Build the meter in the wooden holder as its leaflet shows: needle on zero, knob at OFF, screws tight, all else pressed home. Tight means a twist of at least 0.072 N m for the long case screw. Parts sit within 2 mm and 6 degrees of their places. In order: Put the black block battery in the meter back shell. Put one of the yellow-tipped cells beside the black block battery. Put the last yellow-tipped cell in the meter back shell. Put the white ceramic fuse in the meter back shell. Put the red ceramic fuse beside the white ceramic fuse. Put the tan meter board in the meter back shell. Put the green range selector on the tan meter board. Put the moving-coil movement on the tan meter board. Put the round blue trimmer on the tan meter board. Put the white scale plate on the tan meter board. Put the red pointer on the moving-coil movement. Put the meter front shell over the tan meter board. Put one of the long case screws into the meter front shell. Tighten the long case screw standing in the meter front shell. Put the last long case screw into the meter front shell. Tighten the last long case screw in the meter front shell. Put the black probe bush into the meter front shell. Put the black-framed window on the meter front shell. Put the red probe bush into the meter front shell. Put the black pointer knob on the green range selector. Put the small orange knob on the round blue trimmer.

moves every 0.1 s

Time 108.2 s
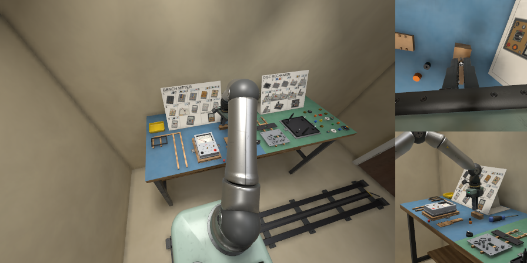C548 R543671420500600500451500587008e535562345 E486548

R498473497500498500500
R495462494500495500500
R486464483500487500500
R472478468500474500500
R463490457500466500500
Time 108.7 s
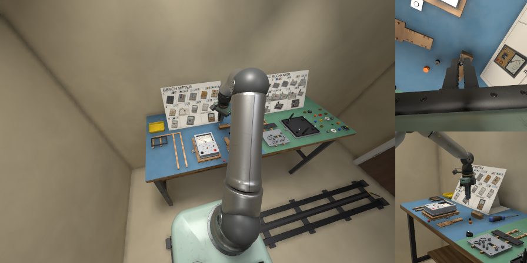C548 R534655409500600500428500569008e534549335 E486548

R461496454500464500500
R461498454499463500500
R461498455499463500500e490480475
R462498456499464500500
R462498456499465500500
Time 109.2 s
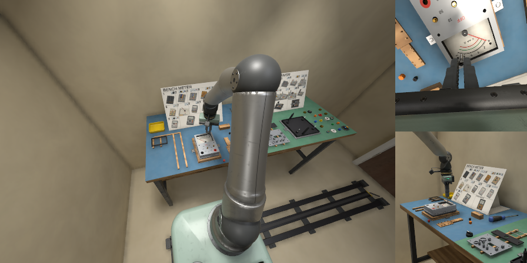C548 R513654384501600500400501506008e529536320 E486548

R466499460500469500500e501488481
R472501467500474501500e508493488
R481504476499481501500e509498496
R488508486499489500500e508502504
R494508494500495500500e506504506
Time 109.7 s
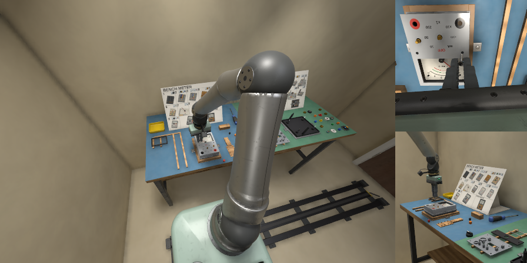C548 R501656370501600500405501468008e531533314 E486548

R498504499
hold
hold
hold
R501502500
R501504500e505503504
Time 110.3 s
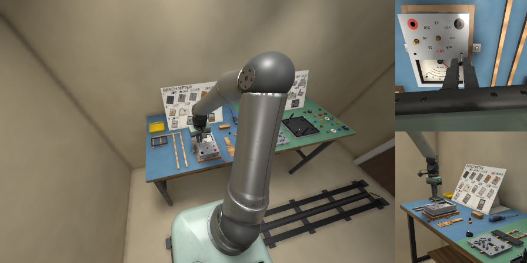C548 R501657370500600500405500468008e532533315 E486548

R500506499e507504506
R500508499
hold
hold
R501500500
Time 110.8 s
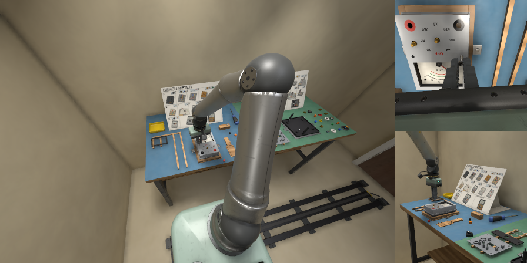C548 R501660370500600500405500468008e534535317 E486548

hold
hold
hold
R499505500
R499509500
R500510500
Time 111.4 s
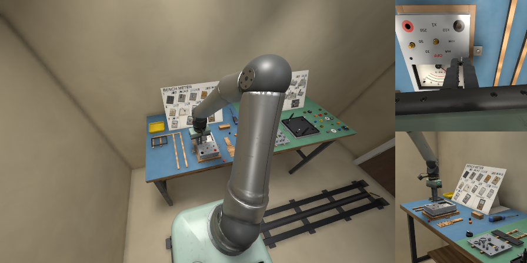C548 R501662370500600500405500468008e534536319 E486548

R500510500
R499510500
R499510501500504500500
R500506501500524500500
R500502500500545500500
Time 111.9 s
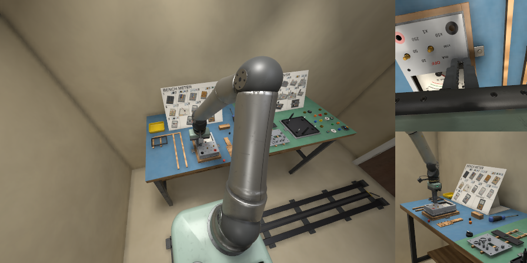C548 R501666370500600500400500493008e532537322 E486548

R500501500500555500500
R500501500500557500500
R500501500500556500500
R500501500500556500500
R500501500500557500500
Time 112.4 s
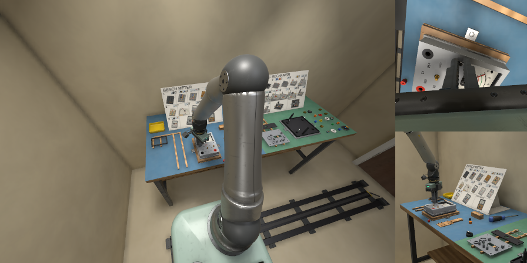C548 R501666370500600500446500584008e523536319 E486548

R500501500500557500500
R500501500500557500500
R500501500500557500500
R500501500500557500500
R500501500500557500500e479501496
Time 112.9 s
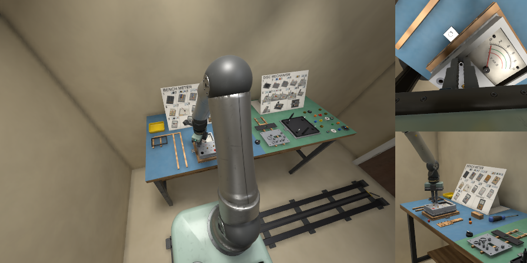C548 R501666370500600500550500587008e514535317 E486548

R500501500500556500500
R500501500500556500500
R500501500500557500500
R500501500500557500500
R500501500500556500500
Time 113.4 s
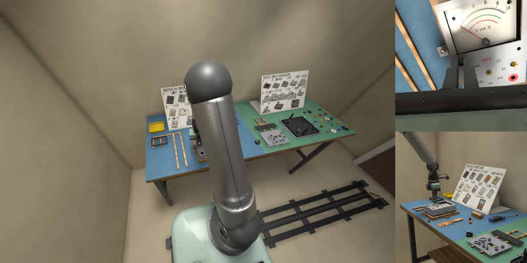C548 R501667370500600500600500497008e503536314 E486548

R500501500500556500500
R500501500500557500500
R500501500500557500500
R499501500500556500500e477508495
R499501500500556500500
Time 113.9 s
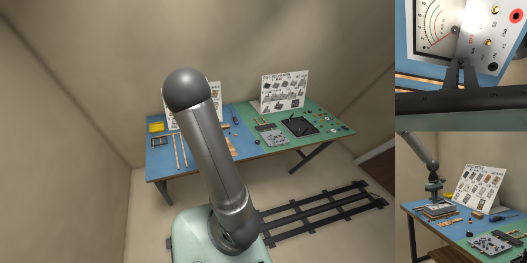C548 R501667370500600500553500415008e493539312 E486548

R499501500500556500500
R500502500500557500500
R500502500500557500500
R500501500500556500500
R500501500500556500500
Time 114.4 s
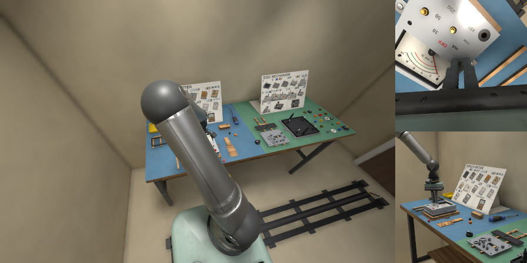C548 R501666370500600500441500419008e481544309 E486548

R500501500500556500500
R500501500500556500500e474517495
R500501500500553500500
R500501500500532499500
R500501500500511500500
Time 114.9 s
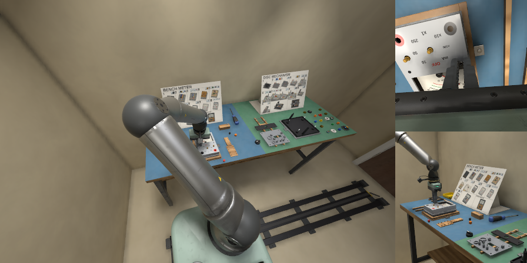C548 R501667370500600500401500488008e470551306 E486548

hold
hold
R500501500500499500510
R500501500500499500509
hold
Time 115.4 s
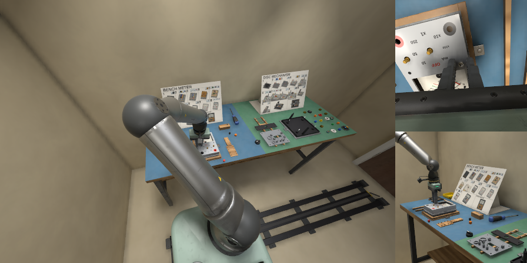C548 R501667370500600500401500489017e470551307 E486548

hold
R500500500500487500500
R500500500500464500500
R500500500500448500500
R500500500500443500500
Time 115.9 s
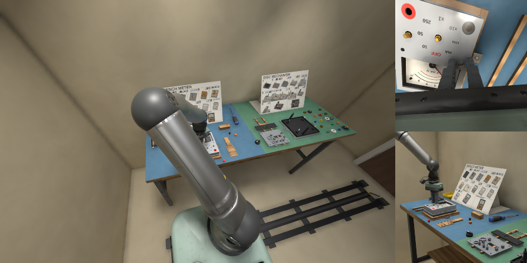C548 R501667370500600500417500445017e475547308 E486548

R500500500500443500500
R500500500500443500500
R500500500500443500500
R500500500500443500500
R500499500500443500500
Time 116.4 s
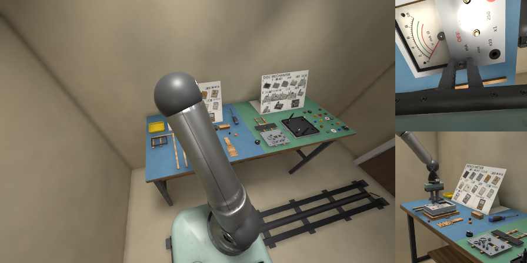C548 R501667370500600500512500401017e488541311 E486548

R500499500500443500500
R500500500500443500500e517495505
R500500500500443500500
R500500500499444500500
R500500500500444500500
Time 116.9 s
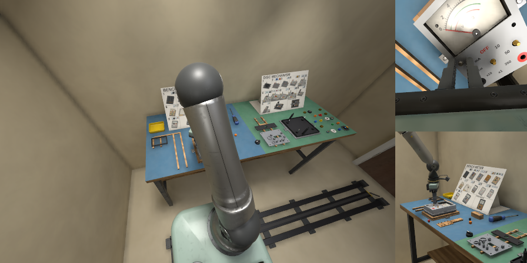C548 R501667370500600500594500465017e499537314 E486548

R500500500500443500500
R500500500500443500500
R500500501500443500500
R500500500500443500500
R500500500500444500500
